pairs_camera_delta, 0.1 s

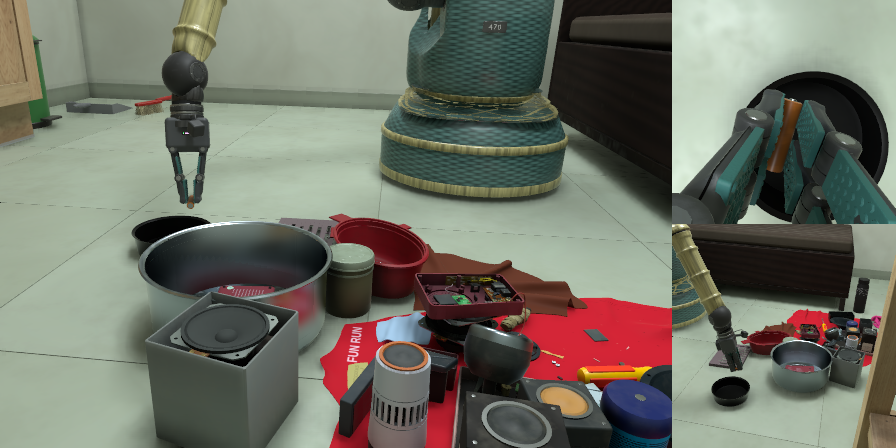R -288 -60 1054, 1 99 12, -98 4 -18, 13. Camera 449, 2 -94 -35

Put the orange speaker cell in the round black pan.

position x=-31 y=+12 z=+23 rotation rx=-0.1 ry=+0.0 rz=+0.1 grip=-5
